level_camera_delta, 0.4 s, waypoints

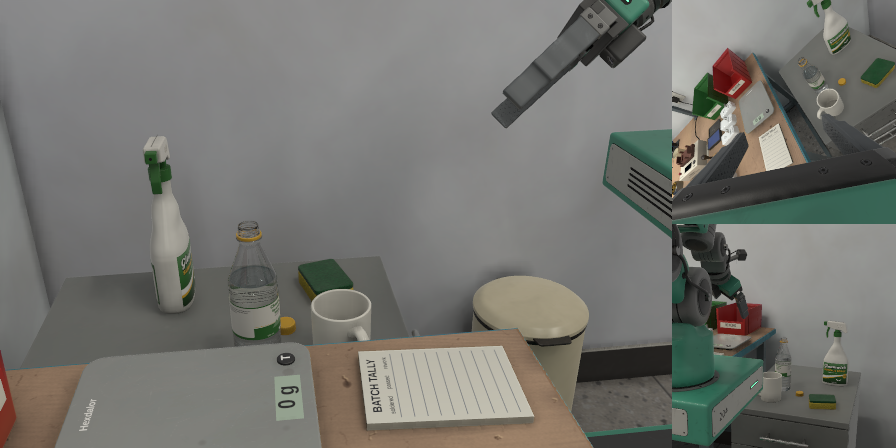R 182 187 681, -74 65 -21, 13 43 89, 110. Camera 565, -1 43 90, 100 2 0

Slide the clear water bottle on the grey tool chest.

R491502501502501499460
